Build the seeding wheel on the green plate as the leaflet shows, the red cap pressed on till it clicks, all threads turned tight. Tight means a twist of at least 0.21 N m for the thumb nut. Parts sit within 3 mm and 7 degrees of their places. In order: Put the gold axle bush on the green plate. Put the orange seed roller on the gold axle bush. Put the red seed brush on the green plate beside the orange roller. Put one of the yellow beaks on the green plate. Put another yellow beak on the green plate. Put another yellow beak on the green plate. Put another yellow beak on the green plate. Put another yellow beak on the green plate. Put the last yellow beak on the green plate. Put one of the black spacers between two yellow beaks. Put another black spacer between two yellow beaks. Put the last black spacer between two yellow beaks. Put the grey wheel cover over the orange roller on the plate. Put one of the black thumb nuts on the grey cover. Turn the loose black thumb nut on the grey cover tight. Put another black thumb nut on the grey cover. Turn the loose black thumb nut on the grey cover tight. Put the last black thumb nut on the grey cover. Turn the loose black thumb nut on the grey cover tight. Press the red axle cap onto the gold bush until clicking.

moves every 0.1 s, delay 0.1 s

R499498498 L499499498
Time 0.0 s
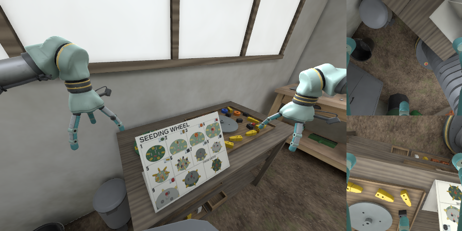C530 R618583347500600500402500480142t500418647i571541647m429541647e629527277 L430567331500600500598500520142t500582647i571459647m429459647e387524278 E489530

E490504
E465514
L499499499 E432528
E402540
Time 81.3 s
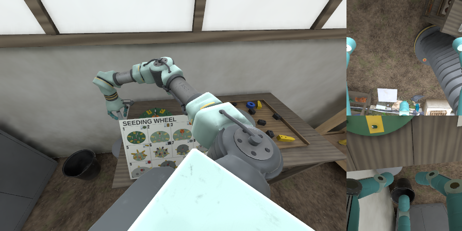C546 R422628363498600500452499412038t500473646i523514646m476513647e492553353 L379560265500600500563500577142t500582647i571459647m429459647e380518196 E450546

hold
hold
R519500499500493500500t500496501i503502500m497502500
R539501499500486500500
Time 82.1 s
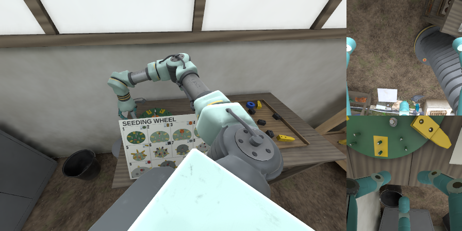C546 R444629364498600500478500402045t500469646i526515647m473515647e513551361 L379560265500600500563500577142t500582647i571459647m429459647e380518196 E450546

R589504498500467500500
R589504498500467499500
R589504498500467499500
R589504498500467499500
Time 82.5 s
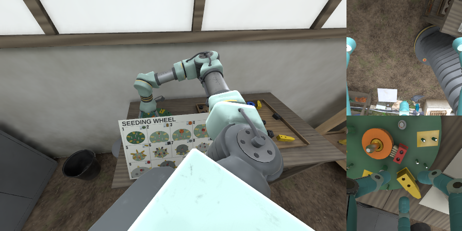C546 R472631364498600500515500401045t500469646i526515647m473515647e540550362 L379560265500600500563500577142t500582647i571459647m429459647e380518196 E450546

R589504498500467500500
R589504498500467500500
R589504498500467500500
R589504498500467499500
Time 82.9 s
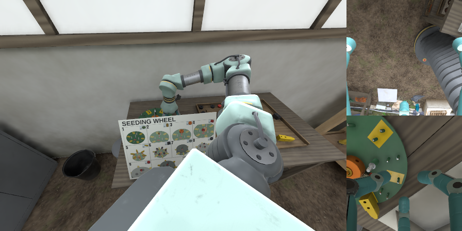C546 R500633365498600500549501413045t500469646i526515647m473515647e568553355 L379560265500600500563500577142t500582647i571459647m429459647e380518196 E450546

R588504498500467499500 L500499498
R588504498500467499500
R588504496500466499500e567523442
R588504492500465499500
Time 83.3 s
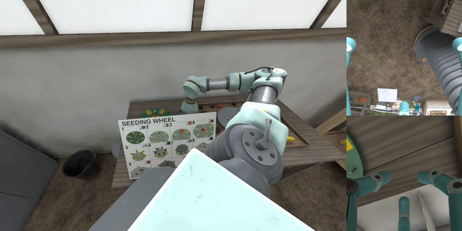C546 R528634365499600499576501435045t500469646i526515647m473515647e592559339 L379560265500600500563500577142t500582647i571459647m429459647e379518196 E450546

R587505484501464500500
R584505475501463500500e550504431
R577504461501462499500e545496428
R569504449501462499500e539492425
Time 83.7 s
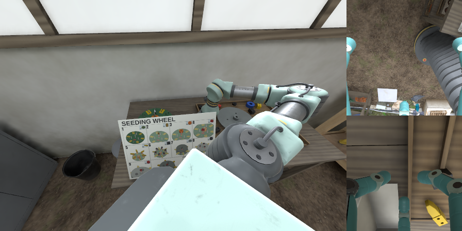C546 R551636361498600499594501465045t500469646i526515647m473515647e606562323 L379560265500600500563500577142t500582647i571459647m429459647e379518196 E450546

R558504436501463499500e534485422
R548505428500466500500e527480423
R537509430500470500500e519482431
R529514439500475500500
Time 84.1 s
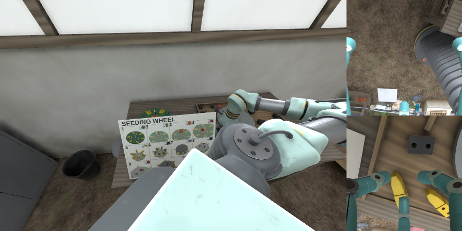C546 R572639339499600500600501507045t500469646i526515647m473515647e620557293 L379560265500600500563500577142t500582647i571459647m429459647e379518197 E450546

R518520459500483499500e506491469 Le500501502
R510523478500491499500e501493491
R503518491e500496505
hold
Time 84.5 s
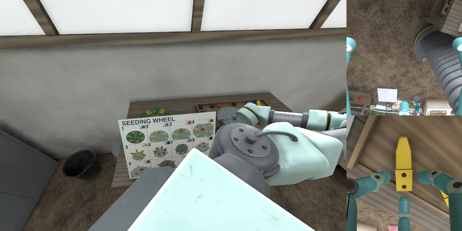C546 R576646329500600500598500522045t500469646i526515647m473515647e622555286 L378560266500600500563500577142t500582647i571459647m429459647e379518197 E450546

hold
hold
hold
Rt500503500i497498500m504498500
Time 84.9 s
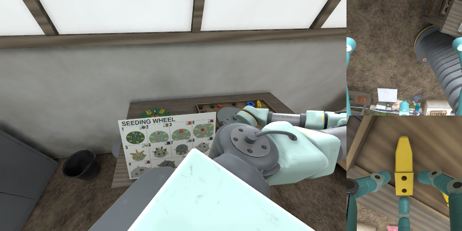C546 R576647329500600500597500522045t500469646i526515647m473515647e622555286 L379560265500600500563500577142t500582647i571459647m429459647e379518197 E450546

Rt500504500i496497500m505497500
Rt500504500
Rt500504500i496498500m505497500
Rt500504500i496498500m505497500
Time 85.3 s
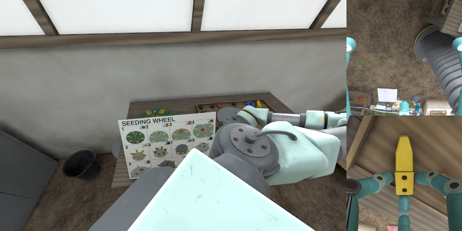C546 R576647329500600500598500522037t500473646i523513647m478513647e622555286 L379560265500600500563500577142t500582647i571459647m429459647e379518197 E450546

Rt500504500i496498500m505497500
Rt500504500i496498500m505497500
Rt500504500i495497500m503499499
Rt500501499i497498498m504498498
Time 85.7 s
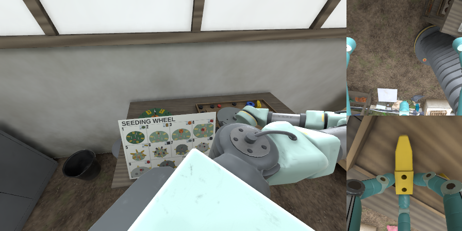C546 R576647329500600500598500522028t500477647i520511647m482510647e622555286 L379560265500600500563500577142t500582647i571459647m429459647e379518197 E450546

Rt500504498i493496496m508496496
R500496500t500505498m508495496
R498483503t500504499i495497498m505497498
R495468511
